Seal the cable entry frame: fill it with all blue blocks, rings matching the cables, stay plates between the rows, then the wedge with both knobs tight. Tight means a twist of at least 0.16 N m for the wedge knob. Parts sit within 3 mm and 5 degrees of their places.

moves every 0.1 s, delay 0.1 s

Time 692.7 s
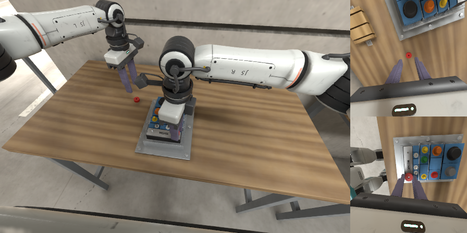C552 R501605311500600500551500586027e575540296 L454604370501600500468500405043e416531305 E505552

R498500499500554500500
R498500499500555500500
R498500500501555500500
R498500500501555500500
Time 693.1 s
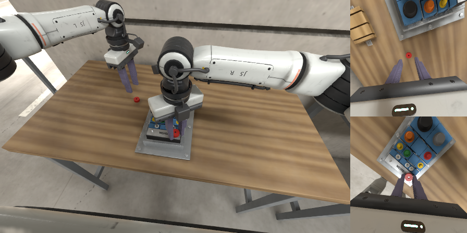C552 R501605311500600500598500522027e574540296 L454604370501600500468500405043e416531305 E505552

R498500500500555500500
R498500501500555500500
R498500501500551500510
R499499501500535500504
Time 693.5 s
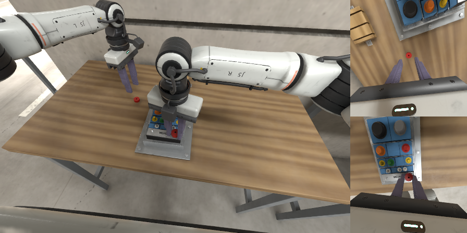C552 R500605311500600500588500452027e573541296 L454604370501600500468500405043e416531305 E505552

R500499500500513500500
R501500500500482500500
R502500499500458500500
R502500499500447499500
